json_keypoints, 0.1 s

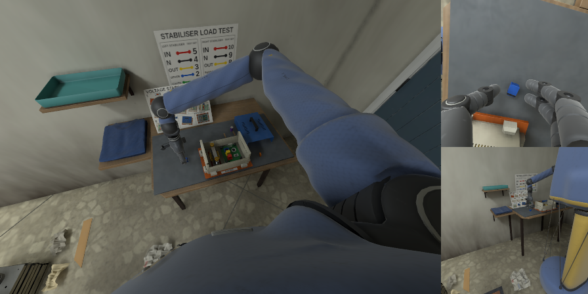R 662 54 846, 1 -1 -100, 99 15 1, 49, tips 0 -40 177, 15 32 178, -15 32 178. Base. Head -17 53. Camera 130 -25 1587, 57 -18 -80, -29 -96 0
{"arm": {"points": [660.1, 54.8, 965.7, 627.7, 48.4, 845.3, 696.0, 58.8, 846.2], "thumb": [0.0, -39.6, 176.5], "index": [15.2, 31.9, 178.2], "middle": [-15.2, 31.9, 178.0]}, "base": [0.0, 0.0, 0.000], "head": [-0.298, 0.920]}

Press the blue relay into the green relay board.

{"arm": {"points": [659.1, 53.7, 963.0, 630.0, 48.0, 842.4, 692.8, 57.8, 843.6], "thumb": [0.0, -35.6, 175.5], "index": [15.2, 26.9, 177.2], "middle": [-15.2, 26.9, 177.0]}, "head": [-0.300, 0.920]}
